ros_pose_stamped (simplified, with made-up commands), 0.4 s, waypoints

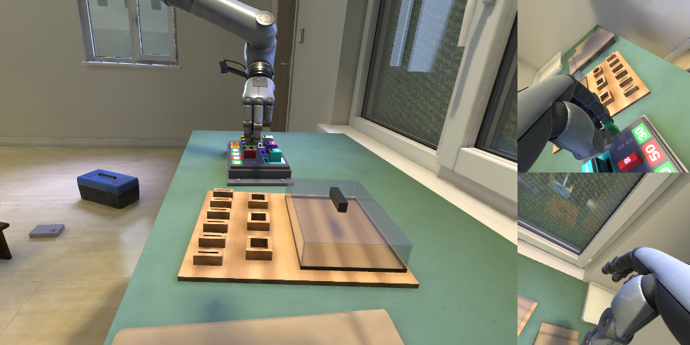R 505 21 1368, 0 0 -100, 100 0 0, 96, tips 17 -13 122, 29 106 124, 6 107 125, -18 107 121. L 378 414 887, 1 -11 -99, -20 97 -11, 2, tips 16 -39 122, 24 -58 124, 6 -57 124, -13 -42 57. Camera 476 -239 1054, -11 93 -36, 99 13 5
right_pose: {position: {x: 0.5048, y: 0.0206, z: 1.3679}, orientation: {x: 0.707, y: 0.707, z: 0.000, w: 0.000}}
right_gripper: {position: 0.0960}
right_thumb: {thumb_x: 0.0168, thumb_y: -0.0127, thumb_z: 0.1219}
right_index: {index_x: 0.0291, index_y: 0.1059, index_z: 0.1235}
right_middle: {middle_x: 0.0056, middle_y: 0.1070, middle_z: 0.1246}
right_ring: {ring_x: -0.0180, ring_y: 0.1068, ring_z: 0.1211}
left_pose: {position: {x: 0.3784, y: 0.4141, z: 0.8873}, orientation: {x: 0.100, y: -0.994, z: 0.054, w: 0.001}}
left_gripper: {position: 0.0019}
left_thumb: {thumb_x: 0.0162, thumb_y: -0.0388, thumb_z: 0.1223}
left_index: {index_x: 0.0245, index_y: -0.0577, index_z: 0.1240}
left_middle: {middle_x: 0.0056, middle_y: -0.0566, middle_z: 0.1241}
left_ring: {ring_x: -0.0135, ring_y: -0.0422, ring_z: 0.0572}

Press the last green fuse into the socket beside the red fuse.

right_pose: {position: {x: 0.5050, y: 0.0205, z: 1.3677}, orientation: {x: 0.707, y: 0.707, z: 0.000, w: 0.000}}
left_pose: {position: {x: 0.3783, y: 0.4139, z: 0.8816}, orientation: {x: 0.100, y: -0.994, z: 0.054, w: 0.001}}
left_gripper: {position: 0.0000}
left_thumb: {thumb_x: 0.0258, thumb_y: -0.0839, thumb_z: 0.0910}
left_index: {index_x: 0.0225, index_y: -0.0327, index_z: 0.1109}
left_middle: {middle_x: 0.0056, middle_y: -0.0324, middle_z: 0.1092}
left_ring: {ring_x: -0.0133, ring_y: -0.0415, ring_z: 0.0578}
